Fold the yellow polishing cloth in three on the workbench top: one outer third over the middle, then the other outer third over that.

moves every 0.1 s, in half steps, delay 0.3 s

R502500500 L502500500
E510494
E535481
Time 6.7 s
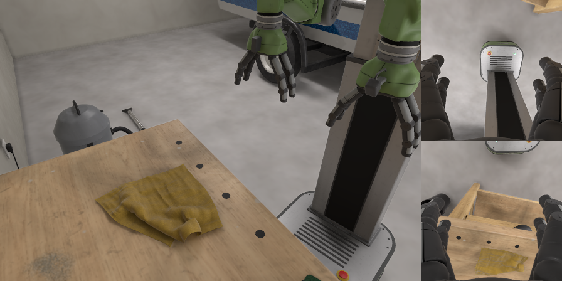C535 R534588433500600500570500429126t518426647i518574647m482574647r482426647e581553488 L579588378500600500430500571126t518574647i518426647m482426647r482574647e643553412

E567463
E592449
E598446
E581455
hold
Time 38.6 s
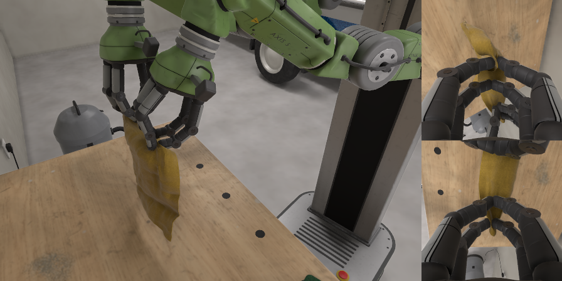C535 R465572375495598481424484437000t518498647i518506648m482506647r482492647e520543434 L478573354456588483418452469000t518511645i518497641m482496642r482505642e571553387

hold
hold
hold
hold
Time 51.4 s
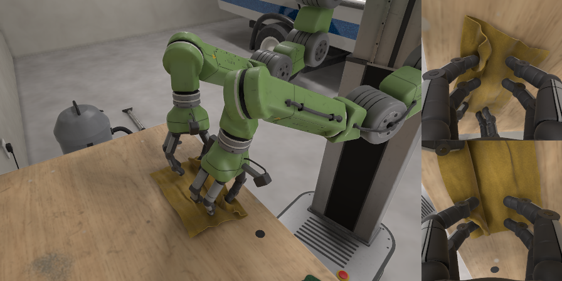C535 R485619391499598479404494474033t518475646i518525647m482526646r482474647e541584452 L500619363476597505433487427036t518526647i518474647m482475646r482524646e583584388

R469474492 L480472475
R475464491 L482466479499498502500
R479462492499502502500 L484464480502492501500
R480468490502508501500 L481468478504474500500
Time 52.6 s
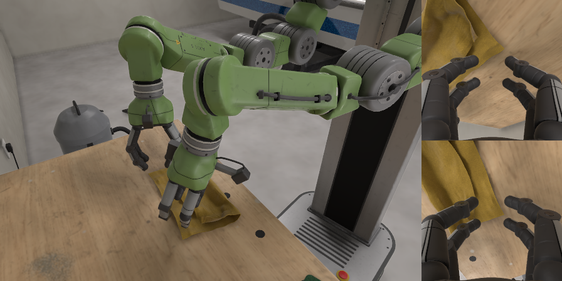C535 R468609385500599483401498488035t518475646i518526647m482526646r482475646e526570442 L485609349473596501475494403035t518525647i518474647m482475646r482525646e572560380

hold
L506498502
hold
R502500501500502500500 L505500503
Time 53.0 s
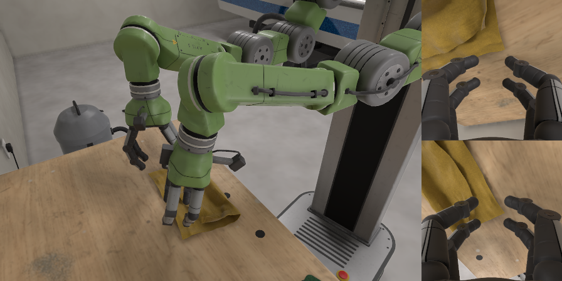C535 R468609385500599486400500499035t518475646i518526647m482526646r482475646e525568441 L483608348473596498509500400035t518525647i518474647m482475646r482525646e571558381

R499510502500504500500 L504510500500494500500
R498522503500508500500 L503522499500486500500
R498532503500510500500 L503532499500484500500
R498536503500508500500e495538497 L504534500500486500500e497500501
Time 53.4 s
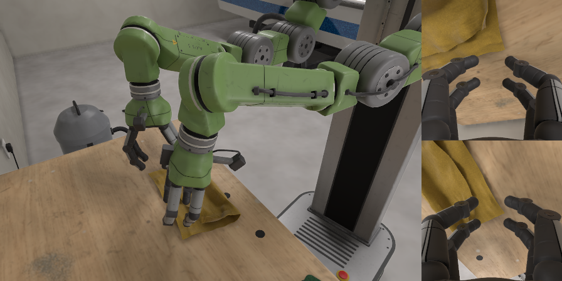C535 R467609385500599486400500499035t518475646i518526647m482526646r482475646e525569441 L484609348472596497510500401035t518525647i518474647m482475646r482525646e571559381

R499534502e493546496 L504534500499490502500e501506503
R502530501500502500500e495540497 L504530500499494502500e502506504
R503526502 L506528502e500504500
R504518500 L506520502e499498497
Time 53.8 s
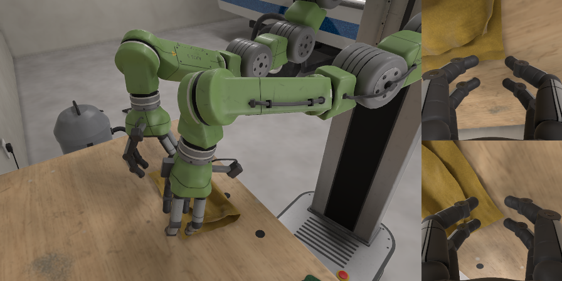C535 R466617385500599486400500505035t518475646i518526647m482526646r482475646e524576441 L483616348473596494521500402035t518525647i518474647m482475646r482525646e572560382

R504510500 L506510502e498496499
Le498496499
Re498510499
R502502501m500500501
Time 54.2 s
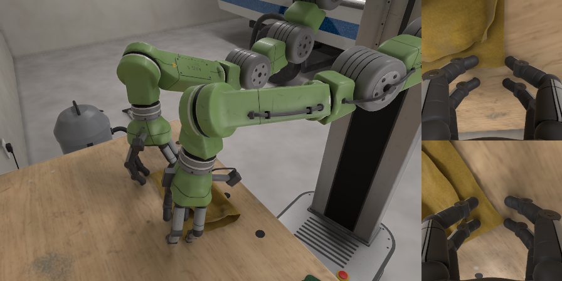C535 R466621385500599486400501506035t518475646i518526647m482526646r482475646e524580441 L483620348473596494522500402035t518525647i518474646m482475646r482525646e572561382

Lt500501500
Rt500502500i500497500m500498500r500502500 Lt500497500i500502500m500502500r500497500
R506502502t500504500i500495500m500495500r500505500 L505506503t500495500i500505500m500505500r500495500
R509502501t500504500i500495500 L506506506
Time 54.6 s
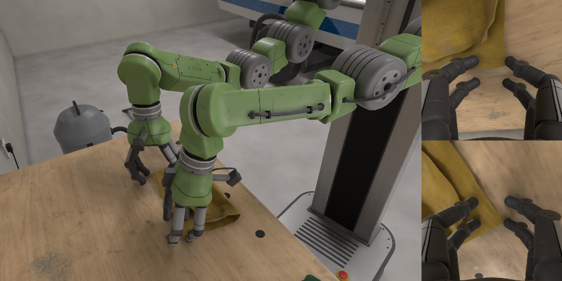C535 R466621385499599486400500505035t518475646i518526647m482525646r482475646e524580441 L483620348473596494522500402035t518525647i518474646m482475646r482525646e572561382

R510502499t500504500i500495500r500505500 L505506508t500494500m500505500r500495500
R510502499t500504500i500495500m500495500r500505500 L505506508t500494500i500505500m500505500r500495500
R509502501t500504500i500495500r500504500 L505506508t500494500m500505500r500495500
R509502501t500504500i500495500m500496500r500504500 L504506509t500494500i500505500m500505500r500495500
R509502501t500504500i500495500m500496500r500504500 L504506509t500494499i500505500m500505500r500495500
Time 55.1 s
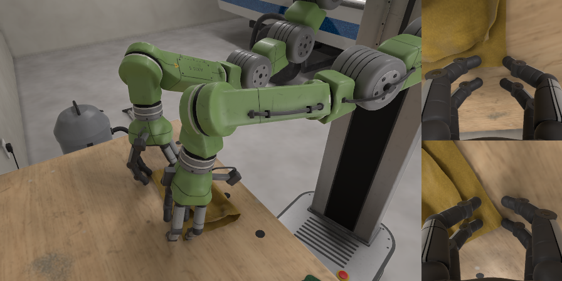C535 R467621385499599486400500505025t518479646i518520647m482522646r482479646e525581441 L483620348473596494522500402027t518521647i518478646m482479646r482520646e572561382

R509502501500500500500t500504500i500495500m500496500r500504500 L505506510t500494499i500505500m500505500r500495500
R509502501t500504500i500495500m500496500r500504500 L506506509t500494500i500505500m500505500r500495500
R509502501t500504500i500495500m500496500r500504500 L505506508i500504500m500505500r500495500
R510502499t500504500i500494499m500496500r500504500 L505506508t500495500i500504500m500505500r500495500
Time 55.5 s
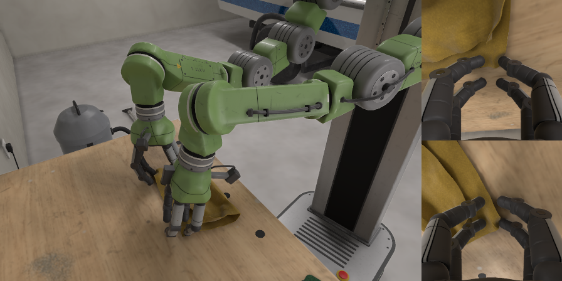C535 R468621385499599486400500506014t518484646i518515647m482518646r482484646e526581441 L482620349473596493522500402016t518515647i518483646m482485646r482514647e571561383

R510502499t500504500i500494499m500496500r500504500 L504506509t500495500i500504500m500505500r500495500
R509502501t500504500i500495500m500496500r500504500 L504506509t501495500i500504500m500505500r500495500
R509502501t500504500i500496500m500496500r500504500 L504506509t501495500i500504500m500505500r500495500
Rt500505500i500495500m500496500r500504500 Lt500494499i500505500m500506499r500494499
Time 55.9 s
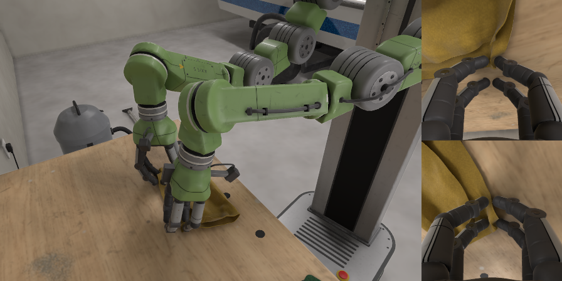C535 R469621385499599486400500506003t518490646i518509647m482514646r482488646e526582441 L482620350473596493522500402005t518510647i518489646m482491647r482508647e571562384

Rt500506499i500494499m500496500r500504500 Lt500493499i500506500m500507499r500494499
Rt500507499m500495500r500504500 L506508506
Rt500503499i500496498m500495500r500505500 Lt500490496i500512495m500513494r500486494
Ri500496498m500494499r500506499 Lt500477487i500529483m500530481r500469481
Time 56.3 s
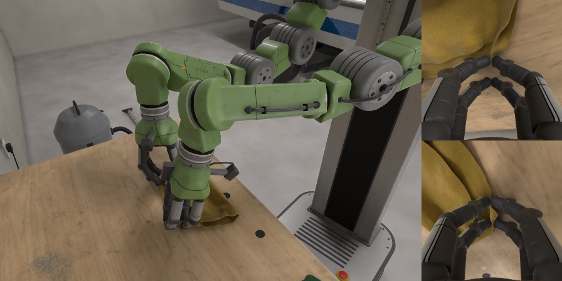C535 R470621385499599486400500506000t518492648i518506648m482510647r482493646e527582441 L482620351473596493522499403000t518507648i518491647m482493648r482506648e571562384

R504504500m500493499r500504499 Lt501467478i500542469m500542467r500457467
R504502500t500509496i500487494m500489495r500510495 L504506505t501465476i500544466m500544464r500455463
R504498500t500521489i500471483m500473485r500527484 L504500505t500466477r500455464
R503492502t500531481i500459470m500460472r500540471 L505494503
R503484502t500531479i500458466m500457467r500543466 L506486502
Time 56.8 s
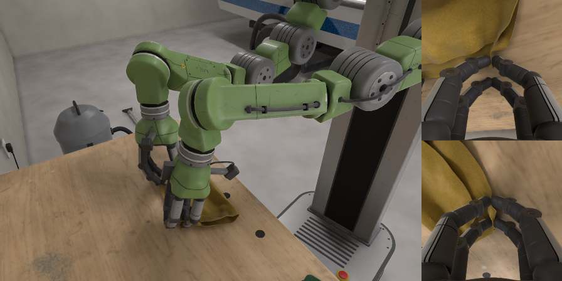C535 R470620385499599486400500506000t518493648i518507648m482510648r482493648e527582441 L482620351473596493522499402000t518506648i518492648m482495648r482505648e571562384

R503478502t500528481i500461470m500460471r500540470 L506480502t500471482i500538474m500538473r500461472
R504476500t500522487i500468479m500467480r500533479 L506478502t500478488i500530483m500530482r500469481
R504480500t500521487i500469480m500469481r500531480 L506480502t500482491i500525488m500524487r500475486
R503486499t500524485i500465476m500465477r500535477 L504484500i500525487
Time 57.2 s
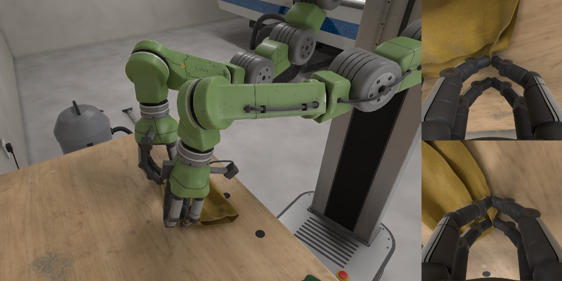C535 R470619385500599486400500506000t519496647i518504647m482509647r482494647e527582441 L482619352473596494522500402000t518505648i518492647m482495647r482504648e571563384

Rt500527483i500462472m500462474r500538473 Lt500481490m500525486
Rt500529480i500459468m500459470r500541469
R503498502t500530479i500457466m500457468r500543467
hold
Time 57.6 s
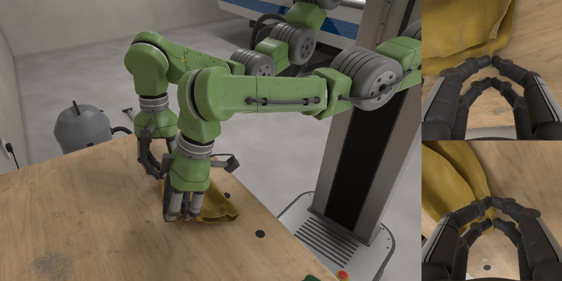C535 R470616385499599486400500506000t519496647i518505647m482509647r482493647e527580441 L482615352473596494522500402000t518506648i518491648m482495648r482505648e571562384

hold
R504498500
L506498502
hold
L506496502
hold
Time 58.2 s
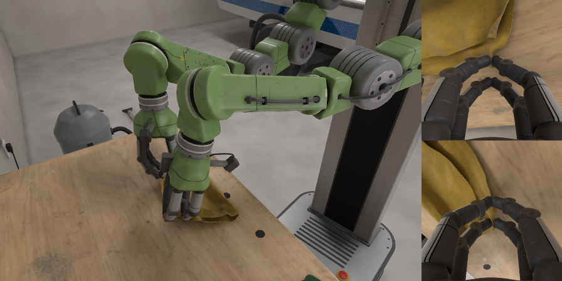C535 R470616385499599486400500506000t519496647i518505647m482509647r482494647e527580441 L482615352473596494522500402000t518506648i518491648m482495648r482505648e571562384

hold
hold
hold
hold
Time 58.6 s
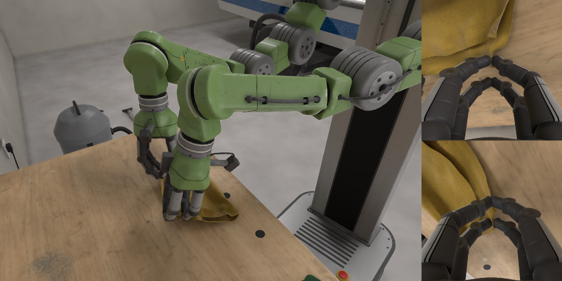C535 R470616385499599486400500506000t519496647i518505647m482509647r482494647e527580441 L482615352473596494522500402000t518506648i518491648m482495648r482505648e571562384

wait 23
R501480498 L504480500499500502500
R499460497499500502500 L504460498498498503500
R497442493 L503442495497498505500
R495436492499498502500 L503436492497498505500
R492430490499496502500 L501428491498498506500
R490428489498498503500 L501426491497496508500
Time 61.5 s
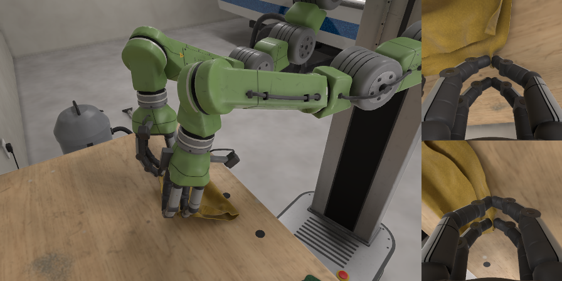C535 R470612384499599486400500505000t519496647i518505647m482509647r482494647e526578440 L482611352472596493523500403000t518506648i518491648m482495648r482505648e572562384

R489424488498498503500 L499422490496496510500
R490422486498496503500 L500420488495496508500
R488420485498496503500t500525484i500463474m500463475r500537475 L500418486496496510500
R488424485496498502500t500519489i500471482m500471483r500529483 L500422486496496510500
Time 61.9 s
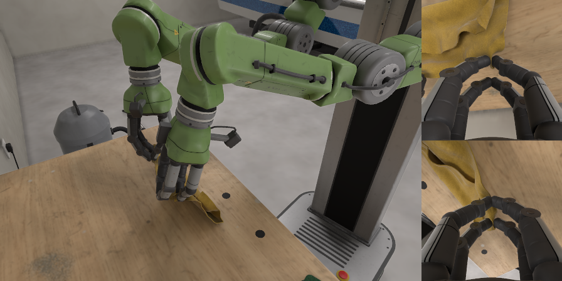C535 R468599382498599485400499504000t519496647i518505647m482509647r482494647e523568438 L481598350468594491524499403000t518506648i518491648m482495648r482505648e571558384

R488430485496498502500t500515492i500477487m500477488r500523487 L500426486495496511500
R488438485498496503500 L499434487495494511500
R491448487498496503500t500519490i500472483m500473484r500527484 L500444488496494510500
R495458490t500522488i500468480m500469481r500531481 L501456491496496507500
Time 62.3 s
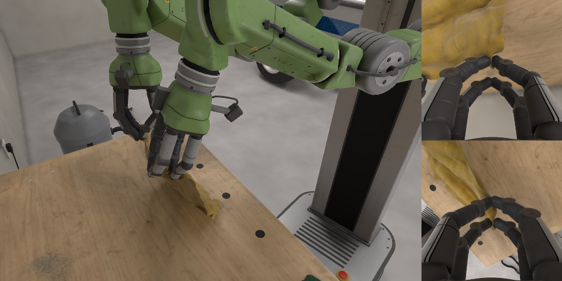C535 R465583379497598483400497502000t519496647i518505647m482509647r482493647e520556435 L480582347462592487527498404000t518506648i518491648m482495648r482505648e571553383

R498476496t500524485i500465476m500465477r500535477 L503474495
Rt500519490i500472483m500472484r500528484 L503490499499500502500
R503498502499500502500t500515492i500476487m500477488r500523488
Rr500523487
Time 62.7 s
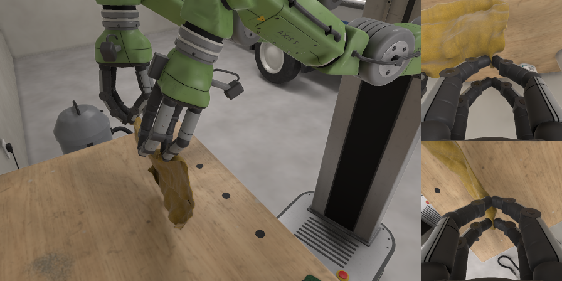C535 R462573376496598482400496500000t519496647i518505647m482509647r482493647e517546433 L479570344457588483531497405000t518506648i518491648m482495648r482505648e571548382

hold
Rt500517491i500474485m500475486r500525486
Rt500520488i500470481m500470482r500529482
Rt500523486i500466477m500467479r500533478
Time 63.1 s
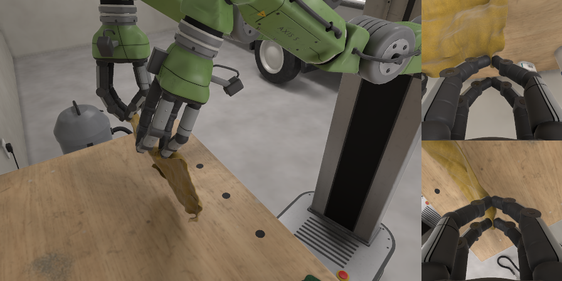C535 R461572376495598481400495500000t519495647i518505648m482509648r482493647e517545433 L479569344456588483531497405000t518506648i518491648m482495648r482505648e571548382

R506498502t500517491i500474485m500474486r500526486
Rt500515492i500476487m500477488r500523487
hold
Rt500517491i500474485m500475486r500525486
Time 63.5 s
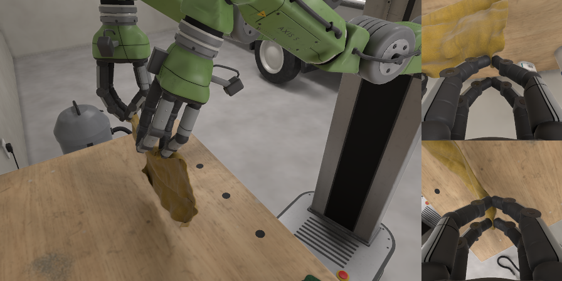C535 R461572376495598481400495500000t519496647i518505647m482509647r482494647e517545433 L479569344456588483531497405000t518506648i518491648m482495648r482505648e571548382

Rt500520489i500470482m500470483r500529483
Rt500523487i500466478m500467479r500533479
Rt500525484i500463474m500463475r500537475
Rt500524486i500465476m500465478r500534477
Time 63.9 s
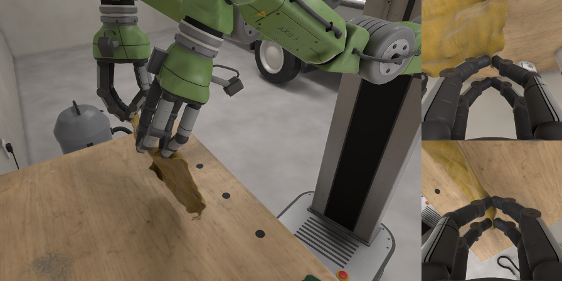C535 R461572376495598481400495500000t519496647i518505648m482509647r482493647e517546433 L479569344456588483531497405000t518506648i518491648m482495648r482505648e571548382

Rt500518491i500473484m500473485r500526485
Rt500515492i500476487m500477488r500523487
hold
hold
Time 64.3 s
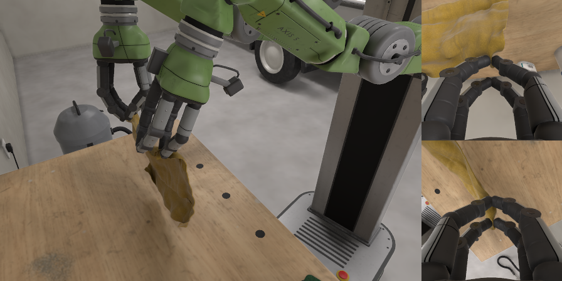C535 R461572376495598481400495500000t519496647i518505647m482509647r482494647e517546433 L479569344456588483531497405000t518506648i518491648m482495648r482505648e571548382

Rt500517491i500474485m500475486r500525486
Rt500520488i500470481m500470482r500529482
Rt500523486i500466477m500467479r500533478
Rt500517491i500474485m500474486r500526486
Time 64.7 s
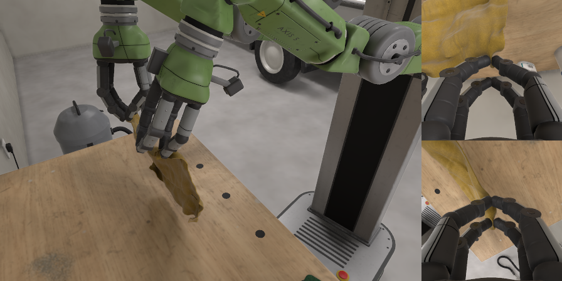C535 R461572376495598481400495500000t519495647i518505648m482509648r482493647e517546433 L479569344456588483531497405000t518506648i518491648m482495648r482505648e571548382

Rt500515493i500476487m500477488r500523488
Rt500515492
Rt500519490i500472483m500472484r500527484
Rt500516492i500476487m500477488r500523488
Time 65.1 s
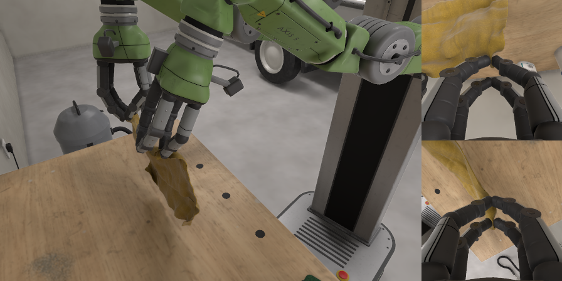C535 R461572376495598481400495500000t519496647i518505648m482509647r482493647e517546433 L479569344456588483531497405000t518506648i518491648m482495648r482505648e571548382

hold
hold
hold
hold
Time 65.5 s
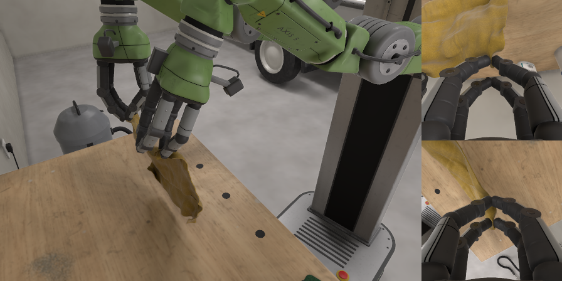C535 R461572376495598481400495500000t519496647i518505648m482509647r482493647e517546433 L479569344456588483531497405000t518506648i518491648m482495648r482505648e571548382

hold
hold
Rt500517491i500474485m500475486r500525486
Rt500520488i500470481m500470482r500529482
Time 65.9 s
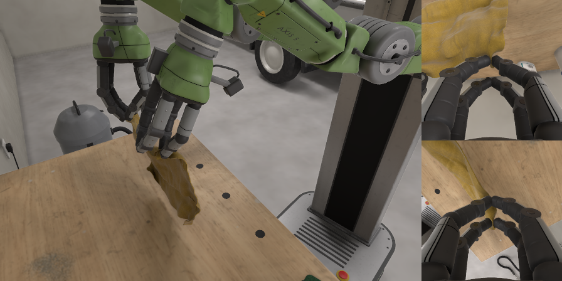C535 R461572376495598481400495500000t519495647i518506648m482509648r482493647e517546433 L479569344456588483531497405000t518506648i518491648m482495648r482505648e571548382

Rt500519490i500471483m500472484r500528484
Rt500515492i500476487m500477488r500523488
Rt500517491i500474485m500475486r500525486
hold
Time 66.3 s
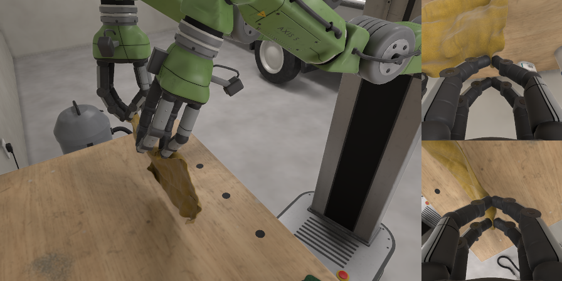C535 R461572376495598481400495500000t519496647i518505648m482509647r482493647e517546433 L479569344456588483531497405000t518506648i518491648m482495648r482505648e571548382

Rt500520488i500470481m500470482r500529482
Rt500523486i500466477m500467479r500533478
Rt500525484i500463473m500463475r500536474
Rt500528482i500459470m500460472r500540471
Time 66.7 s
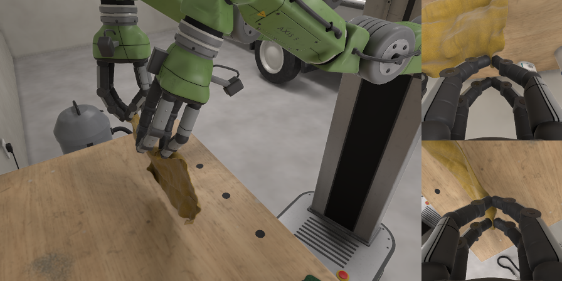C535 R461572376495598481400495500000t519496647i518506648m482509647r482493647e517546433 L479569344456588483531497405000t518506648i518491648m482495648r482505648e571548382

Rt499527483i500461471m500461473r500538472
Rt499521488i500468480m500469481r500531481
R505498503t500515493i500476487m500477488r500523488 L506498502
R517502511t500516492i500474486m500475487r500525487 L516502508
R531508518t500520489i500470482m500471483r500529483 L530508517
R544518523t500516491i500476486m500477487r500523487 L543518525
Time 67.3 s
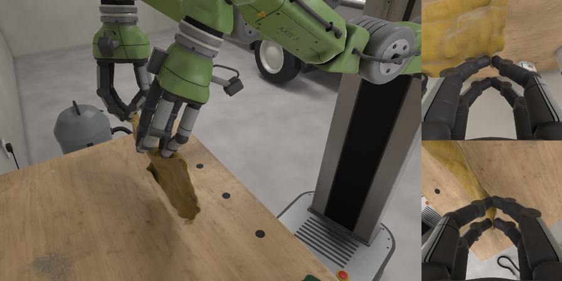C535 R461572376495598481400495500000t518496646i518505648m482509647r482494647e517546433 L479569344456588483531497405000t518506648i518491648m482495648r482505648e571548382

R548524528t500518490i500472483m500473485r500527484 L549526527501500498500t500479488i500528484m500529483r500471482
R548540528501498498500t500521487i500468479m500469481r500531480 L548542526504500493500t500475486i500533480m500533479r500467478
R545552526502498497500t500524485i500464475m500465477r500535476 L542554524509502486500t500473483i500536476m500537475r500463474
R543562525503500495500t500526483i500461472m500461474r500538473 L540562523511502483500t500470481i500540472m500540471r500460470
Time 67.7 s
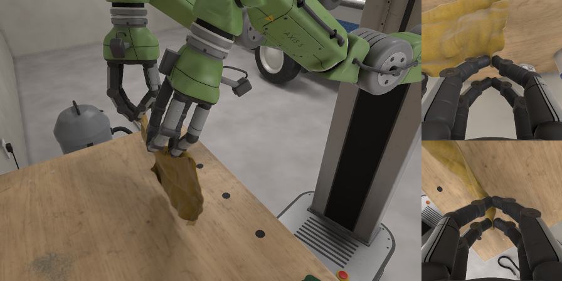C535 R466574378495598481400495500000t519496647i518506648m482509647r482493647e521550435 L483571347456588482531497405000t518506648i518491648m482495648r482505648e573555384

R545566526503500495500t500528481i500458467m500458470r500541469 L542566524509502482500t500474485i500535479m500535477r500465477
R548566528t500530480i500456465m500457468r500542467 L546566524508502484500t500480490i500526486m500526485r500473485
R552562530502500497500 L550564529509502486500t500481490i500525487m500525486r500474485
R556560531503500495500 L553562532507502488500
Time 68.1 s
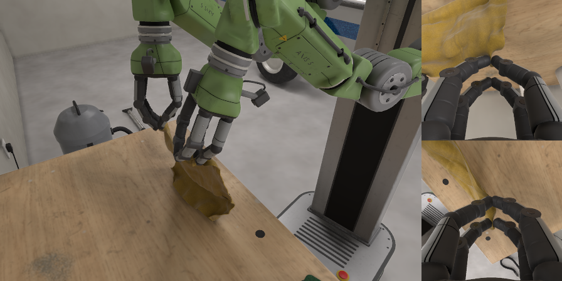C535 R475584384496598481400496499000t519496646i518506648m482509647r482494647e528561440 L492581352462592487530499405000t518506648i518491648m482495648r482505648e577564385

R556558531 L553560532507500488500i500526486m500526485r500473484
R555554530504498498500 L555556530507500488500t500477487i500531482m500531481r500468480
R553548532 L555554533506500490500t500474484i500535478m500535477r500464476
R553542532502500497500 L555548533505502492500t500471482i500538474m500538473r500461472
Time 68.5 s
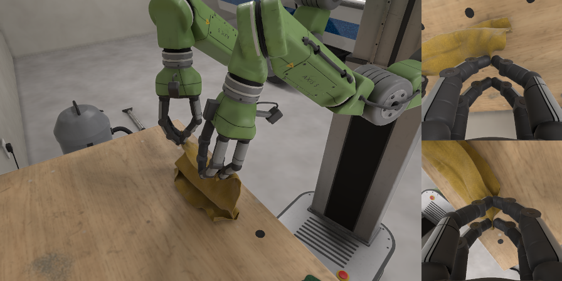C535 R485597390498598482400498499000t519497646i518506648m482509647r482494647e536573446 L502595358471595492529501404000t518506648i518491648m482495648r482505648e582574388

R552538530e541526536 L555544533505502492500t500469480i500541471m500541469r500458468e521522508
R550534529 L553540532505500492500t500467477i500544467m500544465r500455464
R548532528 L552538530504500493500
R542528524 L545534526503500495500t500471481i500540473m500539471r500460470
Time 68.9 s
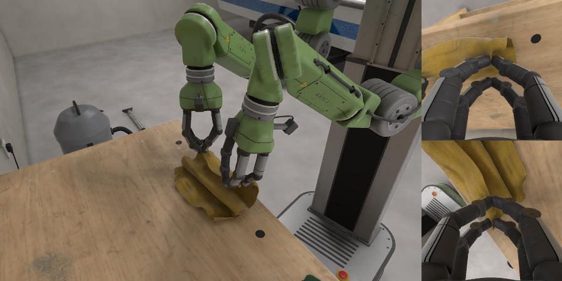C535 R496608396500599484400499499000t519497646i518506648m482509647r482494647e545582454 L513606364477597497528503404000t519505648i518491648m482495648r482505648e590583391

R530518517501500498500 L531522518503500495500t500477487i500532481m500532480r500467479
R506506502 L506508502t500482491i500525487m500525486r500475486
R480492487 L476494485
R463486476503500499500 L458484473494500506500
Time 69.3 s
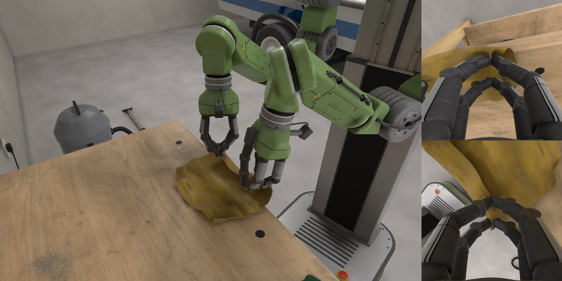C535 R505614402500599484400500499000t519497646i518506648m482509647r482494647e554588460 L523614371482598499528505404000t519505648i518491648m482495648r482504648e598589395

R459488474 L453484473487498513500t500480490i500526486m500526485r500473484
R461494475502500501500 L457492475488498516500t500477487i500531482m500531481r500468480
R465498478501500503500 L458498476490500515500t499474485i500535478m500535477r500465476
R471510482 L466508479495500508500t499472482i500538474m500538473r500461472
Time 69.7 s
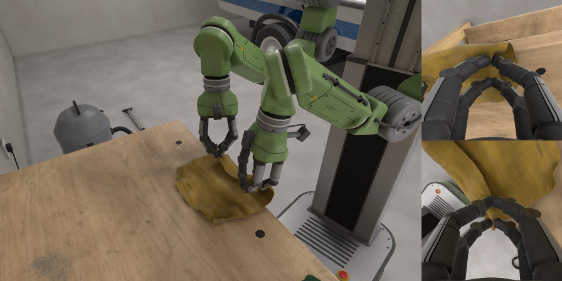C535 R502614400501599485400501499000t519497646i518506648m482509647r482494647e551586458 L520614368482598499528504404000t519506648i518491648m482495648r482505648e595588394

R476520485 L471518482t500469480i500542471m500541469r500458468
R483524489 L478524486t500467477i500544466m500544464r500455463
R486522491 L485524490
R495514497 L493516496t499468478i500543468m500543466r500457465
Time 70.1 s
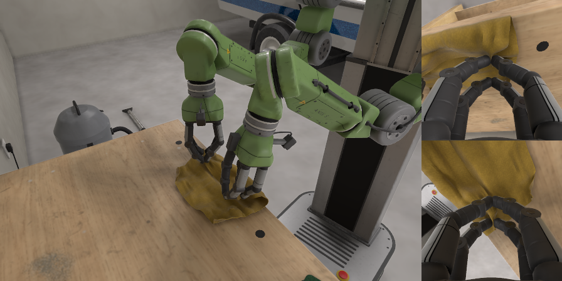C535 R495614395501599486400501499000t519497646i518506648m482509647r482494647e545585453 L511614363474596493529500404000t519505648i518491648m482495648r482505648e591589393

R500504500 Lt499474484i500536477m500536476r500464475
L502498501499500502500t499479489i500529484m500529483r500470482
Lt499482491i500525487m500525486r500475486
hold
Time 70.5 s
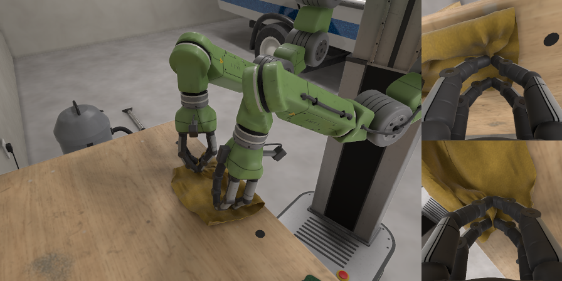C535 R491619393501599486400500499000t519497646i518506648m482509647r482494647e543588451 L507619361474596492529500404000t519505648i518491648m482495648r482504648e589589392

hold
R500498500t500525484i500461472m500462474r500538473
R498498499t500520489i500468480m500469482r500530482 L501500498
Rt500514493i500476487m500477488r500523488
Rt499516491i500474485m500475486r500525486
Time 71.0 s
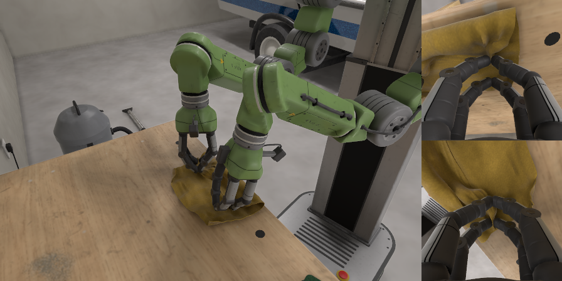C535 R491619393500599486400500499000t519497646i518506648m482509647r482494647e543588451 L506619361474596492529500404000t519506648i518491648m482495648r482505648e589589392

Rt499515492i500476486m500477488r500523487 L502498501
hold
R502498501t500513493i500478488m500478489r500521489 L503498499t500483491i500523488m500523487r500476486
R497498501t500502497i500491494m500491494r500508494 L502498497t500495495i500510493m500509493r500491493
R496498500t500487499i500510498m500508498r500490498 L500498493t499512499i500493498m500490498r500510498
R493498500t500480500i500519499m500516499r500482499 L499498490t499519499i500484499m500480499r500520499
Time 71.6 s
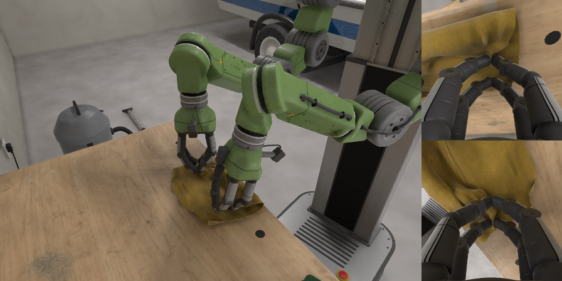C535 R491619393500599486400500499000t518496647i518506648m482509647r482493647e542588451 L506619361473596492529500404000t519506648i518491648m482495648r482505648e589589392

R493498500i500519501m500518501r500480501 L500496488t500520500i500481501r500519500
R491496499i500513501m500511501r500487501 L503494488t500510500i500488501
R491494499t500497500r500495500 L505494489
R490492501 L505492489
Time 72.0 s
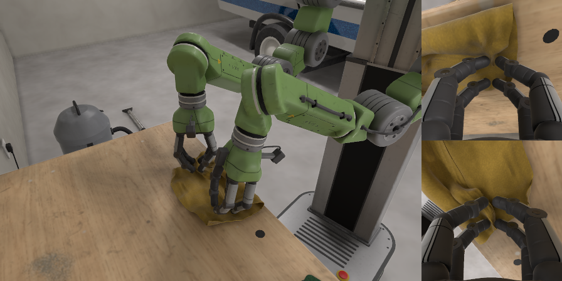C535 R490619393500599486400500499012t518484646i518513646m482515645r482486645e541588450 L506619359474596492529500404014t518516647i518486646m482487646r482513646e589588391

R492488502 L505490489
R493484500 L502484489
R496478500 L500478493
R497470498 L497470493
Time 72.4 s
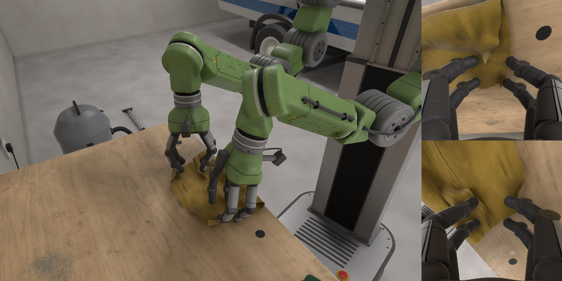C535 R487619393500599486400500499035t518475647i518525647m482525646r482474646e540587450 L506618357474596492529500404036t518526647i518474647m482475647r482525647e589587390

R497466498 L494466494
R492466495500502500500 L486468489500504500500
R480474490500506500500 L475474484499514497500
R466482479500514500500 L459484483502530494500
